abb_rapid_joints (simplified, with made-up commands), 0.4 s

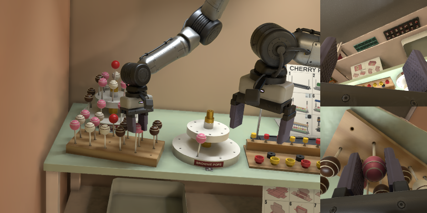R joints -15 26 5 84 39 -69 98, 287 -426 123, 6 17 -98, 95 -32 0, 31. L joints 49 18 -58 79 49 -96 48, 561 101 366, 0 0 -100, 0 -100 0, 94. Torso joints 746. Base. Camera 1417 456 724, -77 -54 -34, -60 80 8
T_ROB_R: MoveAbsJ [-15.5,26.4,4.7,84.0,39.1,-69.4,97.6], v10, fine, tool0;
T_ROB_R: g_MoveTo 31.0;
T_ROB_L: MoveAbsJ [48.8,18.2,-58.4,79.5,48.8,-95.8,47.9], v10, fine, tool0;
T_ROB_L: g_MoveTo 94.0;
Set_torso [746.1];
Set_base [0.0,0.0,0.0];

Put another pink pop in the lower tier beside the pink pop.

T_ROB_R: MoveAbsJ [-22.8,29.5,8.7,104.0,40.6,-79.9,106.0], v300, fine, tool0;
T_ROB_R: g_MoveTo 30.5;
